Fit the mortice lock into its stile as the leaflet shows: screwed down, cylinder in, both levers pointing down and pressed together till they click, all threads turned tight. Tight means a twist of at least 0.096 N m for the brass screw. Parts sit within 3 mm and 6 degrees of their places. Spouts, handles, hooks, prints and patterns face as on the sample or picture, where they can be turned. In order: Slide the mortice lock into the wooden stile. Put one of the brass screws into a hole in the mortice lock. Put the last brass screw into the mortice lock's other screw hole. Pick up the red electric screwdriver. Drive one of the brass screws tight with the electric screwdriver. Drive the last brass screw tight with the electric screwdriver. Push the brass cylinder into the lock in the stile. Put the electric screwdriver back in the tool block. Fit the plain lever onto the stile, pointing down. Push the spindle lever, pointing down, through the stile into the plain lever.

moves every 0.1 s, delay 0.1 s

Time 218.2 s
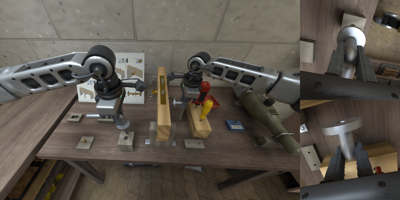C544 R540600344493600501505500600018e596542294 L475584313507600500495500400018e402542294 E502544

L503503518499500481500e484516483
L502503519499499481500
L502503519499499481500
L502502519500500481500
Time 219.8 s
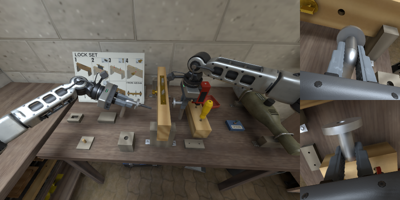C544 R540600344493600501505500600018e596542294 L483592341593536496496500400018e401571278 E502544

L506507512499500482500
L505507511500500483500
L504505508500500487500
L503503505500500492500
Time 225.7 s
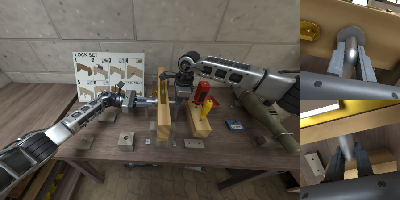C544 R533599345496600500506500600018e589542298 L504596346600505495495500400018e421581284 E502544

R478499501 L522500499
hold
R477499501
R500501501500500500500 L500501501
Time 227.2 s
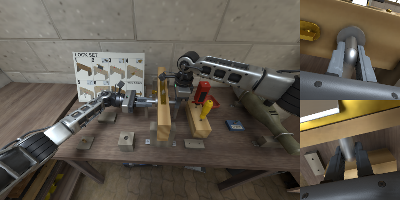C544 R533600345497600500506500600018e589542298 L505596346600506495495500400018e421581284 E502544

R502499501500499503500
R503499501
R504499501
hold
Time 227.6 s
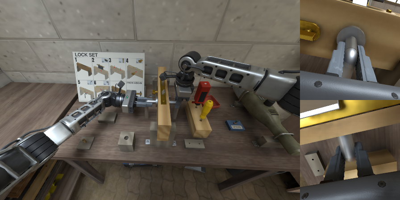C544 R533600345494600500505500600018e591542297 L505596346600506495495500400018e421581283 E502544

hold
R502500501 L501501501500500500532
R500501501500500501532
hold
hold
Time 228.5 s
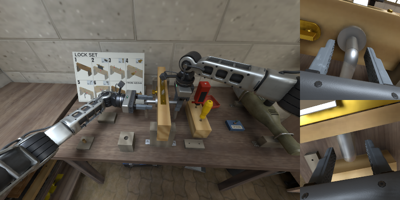C544 R533600345493600500505500600050e590542297 L504596346600506495495500400050e421581283 E502544

R501496500 L485495499
R503490500 L479492498
R506481499 L474490498
R508473499 L472490498
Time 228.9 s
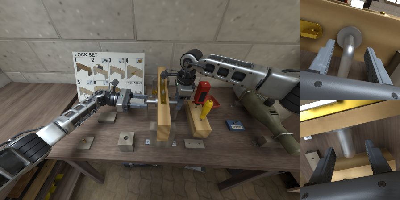C544 R534596345494600500505500600050e592540296 L496593345600506495495500400050e415580281 E502544

R509468499 L473490497
R510466499 L476491498
R510467498 L482493499
R509470499 L489496499
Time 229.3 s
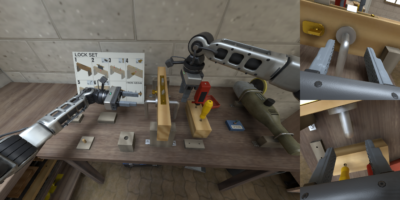C544 R538582344493600500505500600050e595534295 L486589345600506495495500400050e409578279 E502544

R507478499
R504487499
R502494500 L500500500
hold
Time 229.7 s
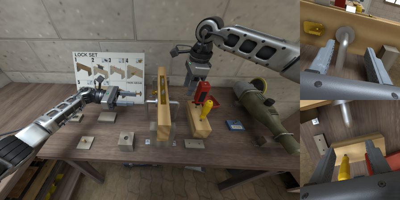C544 R540575344493600500505500600050e596531295 L485589344600506495495500400050e408577279 E502544

R500500500
hold
hold
hold
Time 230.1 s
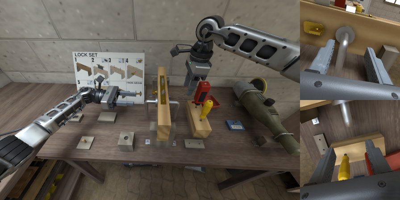C544 R540575344493600500505500600050e596531295 L485589344600506495495500400050e408577279 E502544

hold
hold
hold
hold
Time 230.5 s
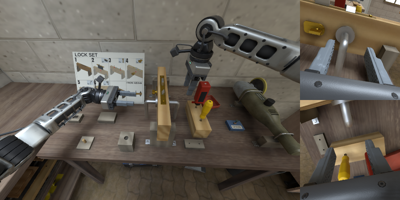C544 R540575344494600500505500600050e596531295 L485589344600506495495500400050e408577279 E502544

done
